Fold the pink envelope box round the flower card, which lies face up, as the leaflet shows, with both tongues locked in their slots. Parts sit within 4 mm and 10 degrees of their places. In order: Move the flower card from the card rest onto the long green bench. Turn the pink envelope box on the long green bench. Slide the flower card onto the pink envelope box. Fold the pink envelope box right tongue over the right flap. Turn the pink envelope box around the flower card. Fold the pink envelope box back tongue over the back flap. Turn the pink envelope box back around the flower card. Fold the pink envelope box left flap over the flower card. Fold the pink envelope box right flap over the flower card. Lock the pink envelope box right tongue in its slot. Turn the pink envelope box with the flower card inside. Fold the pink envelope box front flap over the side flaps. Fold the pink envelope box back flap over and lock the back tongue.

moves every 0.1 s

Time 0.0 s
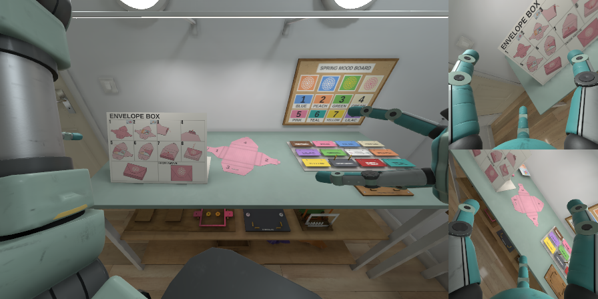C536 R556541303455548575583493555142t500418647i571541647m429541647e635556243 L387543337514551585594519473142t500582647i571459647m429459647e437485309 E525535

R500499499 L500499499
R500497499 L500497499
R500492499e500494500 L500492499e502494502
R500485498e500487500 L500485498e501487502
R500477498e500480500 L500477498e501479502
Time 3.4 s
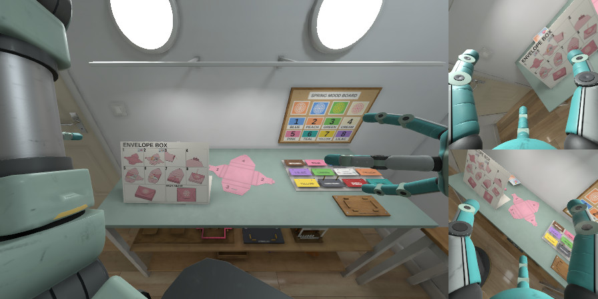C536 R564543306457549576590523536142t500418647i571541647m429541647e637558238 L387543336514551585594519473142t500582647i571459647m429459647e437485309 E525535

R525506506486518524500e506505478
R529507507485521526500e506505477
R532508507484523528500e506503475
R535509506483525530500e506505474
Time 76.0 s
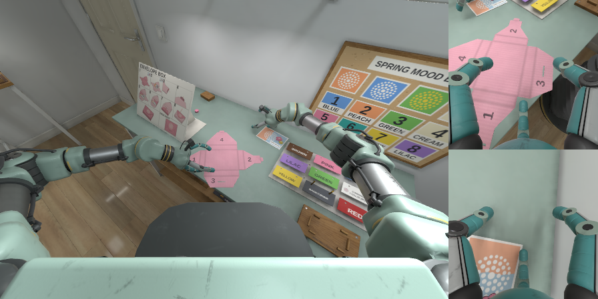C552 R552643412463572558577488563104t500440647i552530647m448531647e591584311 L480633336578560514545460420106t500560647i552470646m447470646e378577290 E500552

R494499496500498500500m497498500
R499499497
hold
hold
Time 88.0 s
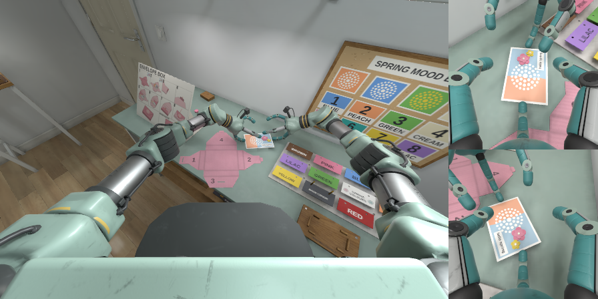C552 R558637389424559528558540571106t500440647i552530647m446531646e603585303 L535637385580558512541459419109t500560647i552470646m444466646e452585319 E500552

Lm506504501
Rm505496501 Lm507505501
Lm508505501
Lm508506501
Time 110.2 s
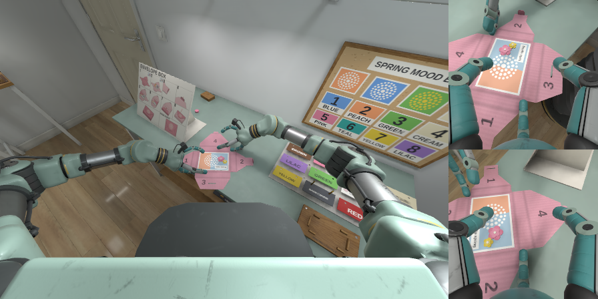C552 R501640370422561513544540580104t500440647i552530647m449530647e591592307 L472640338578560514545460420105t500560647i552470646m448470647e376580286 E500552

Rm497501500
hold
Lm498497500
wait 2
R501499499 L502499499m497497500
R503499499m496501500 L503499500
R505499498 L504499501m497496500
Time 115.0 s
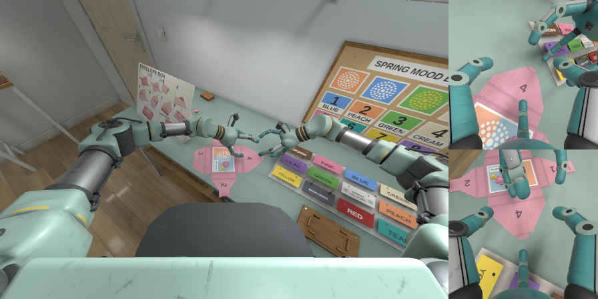C552 R547635356429569512549536580105t500440647i552530647m448530647e621579288 L526634364579559514560429463105t500560647i552470646m448470647e422578319 E500552

hold
hold
hold
L498498498
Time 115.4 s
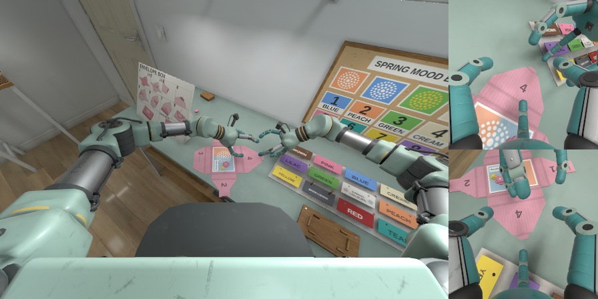C552 R547635356429570512549536580105t500440647i552530647m448530647e621579288 L526634364579559514560429463105t500560647i552470646m448470647e422578319 E500552

hold
hold
hold
hold
R495504501 L509504500
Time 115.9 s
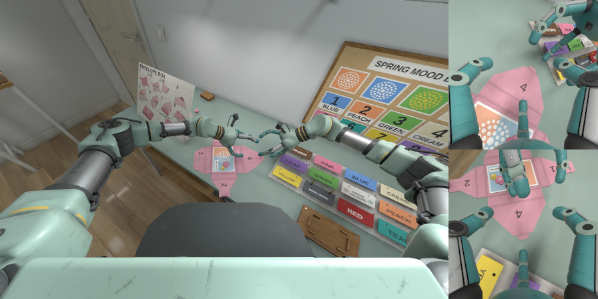C552 R547635356429570512549536580105t500440647i552530647m448530647e622579288 L525634364579559514560429463105t500560647i552470646m448470647e422578319 E500552

R491509504 L519509502
R487513505 L525512502
R488512504 L523512503
R491510502 L515511501
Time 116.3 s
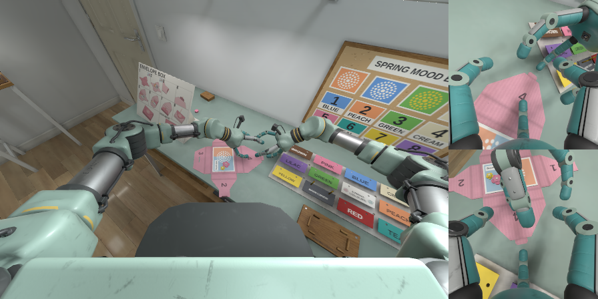C552 R543639358429570512549536580105t500440647i552530647m448530647e618582291 L533639365580559514559429463105t500560647i552470646m448470647e430582319 E500552

R493507500 L508511499
R494503499 L502507499
R494501498 L501505498
R493500499 Lm498497500
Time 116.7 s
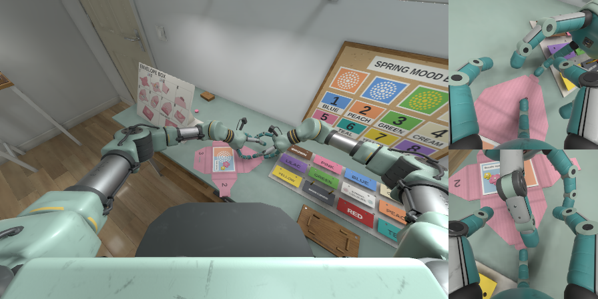C552 R541641359429570512549536580104t500440647i552530647m449530647e617583292 L536642366579559514560429463103t500560647i552470646m450473646e434584319 E500552

R494500499m498500500 Lm497495500
R494500499 Lm495494500
R495500499 Lm495493500
R495499499 Lm494492500
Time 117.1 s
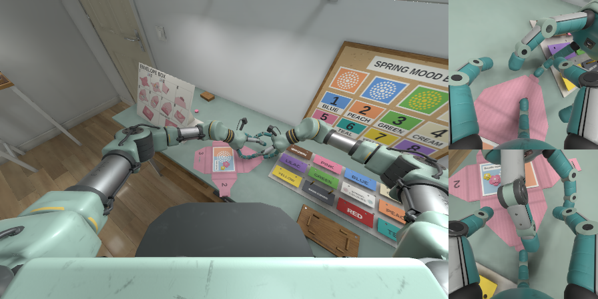C552 R540641359430570512549535580105t500440647i552530647m447531646e616583293 L536642366579559514560429463102t500560647i552470646m451474646e434584319 E500552

Lm493492500
R496498499 Lm493491500
R496497498 Lm492490500
R496496498m502498501
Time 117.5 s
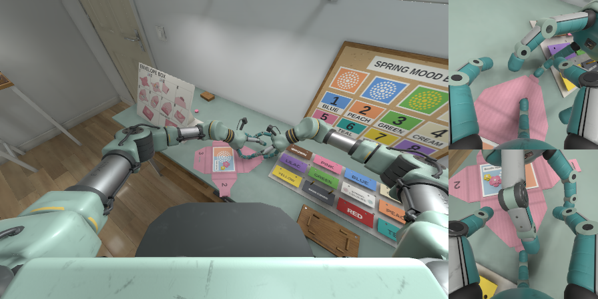C552 R540641359430570512549535580107t500440647i552530647m445532646e616583293 L536642366579559514560429463103t500560647i552470646m450473646e434584319 E500552

R496496499 L499502498m492489500
R496496499m504496501 Lm491488499
R496495499m505495501
Rm506494501 Lm490487499
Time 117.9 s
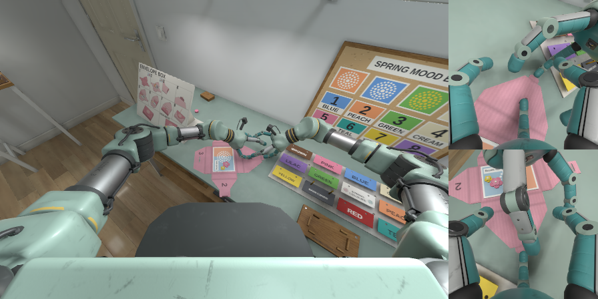C552 R540640359430570512549535580108t500440647i552530647m444533646e616583293 L536641366579559514560429463103t500560647i552470646m450473647e434584319 E500552

R495496499m507494501
R494497498m508493501 Lm490487498
R493497498 Lm489486498
R492497498m509492501
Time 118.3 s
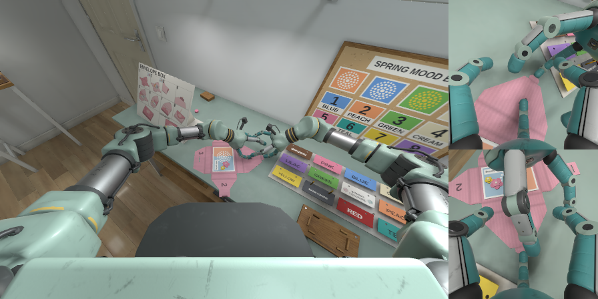C552 R539639359430570512549535580108t500440647i552530647m443533646e616582293 L536641366579559514560429463103t500560647i552470646m449472647e434584319 E500552

R491498499m510491501 Lm489486498
Rm511490501
Rm513490501 Lm489486497
Rm514489501 Lm488486497
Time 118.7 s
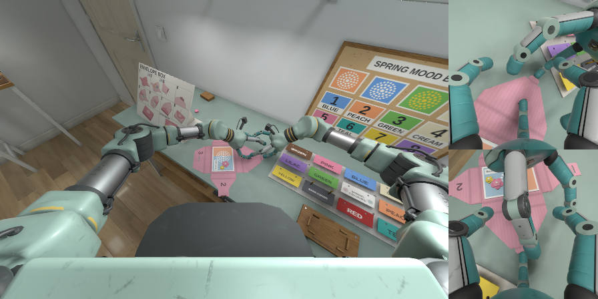C552 R538639359431571512550535580108t500440647i552530647m443533646e616582294 L535641366579560514560429463104t500560647i552470646m449471647e434584320 E500552

Rm515489501
Rm515489501
Rm515490501 Lm488486498
hold
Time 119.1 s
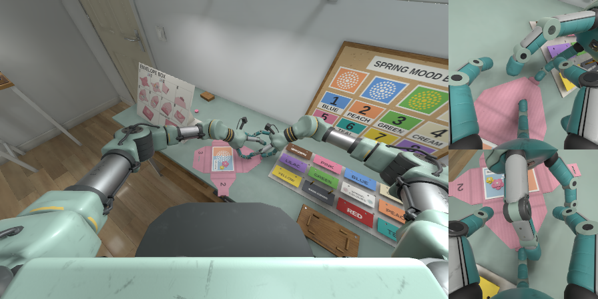C552 R537639359430571512549535580099t500440647i552530647m454524647e616582294 L536641366579560514560429463104t500560647i552470646m449470646e434584320 E500552

Rm498502501
R500498499m492507500
R501497499m491507500 Lm488485497
R502495499 Lm487485497
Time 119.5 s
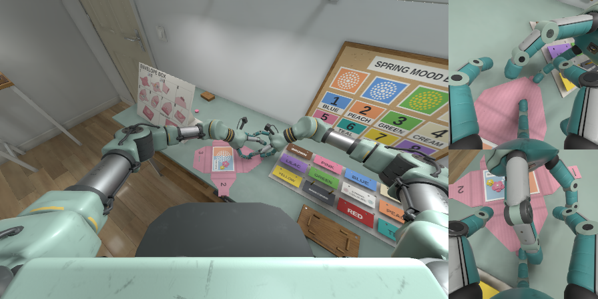C552 R537639359429570512549536580102t500440647i552530647m451528647e616583293 L536641366579559514560429464104t500560647i552470646m448470647e434584320 E500552

R505494499m497502500
R509495499
R511498500 Lm487485497
R511503500
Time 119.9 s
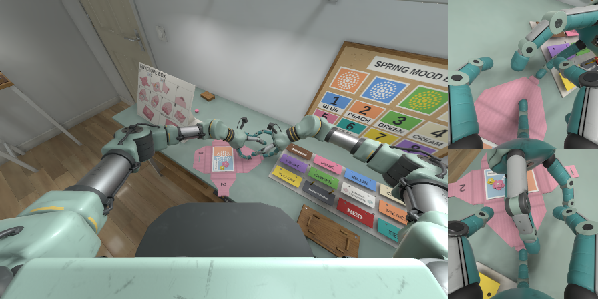C552 R540637359429570512549536580104t500440647i552530647m448530647e618582292 L536641366579559514560429464105t500560647i552470646m448470647e434584320 E500552

R508505500
Lm486485497
hold
hold
R497502499
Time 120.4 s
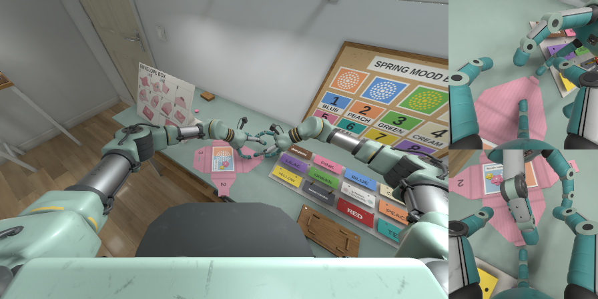C552 R542639359429570512549536580104t500440647i552530647m448530647e618582292 L536641366579559514560429464105t500560647i552470646m448470647e434584320 E500552

R495504498 Lm486484497
R493504498
R493501499
R494499499
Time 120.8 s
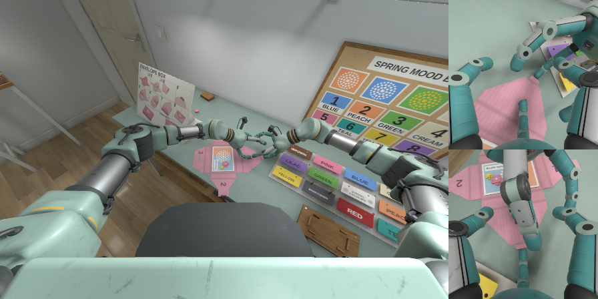C552 R541641359429570512549536579104t500440647i552530647m448530647e617583292 L536641366579559514560429464105t500560647i552470646m448470647e434584320 E500552

R495498499
R496497499 Lm486484496
R495497500
R495496500m500499500
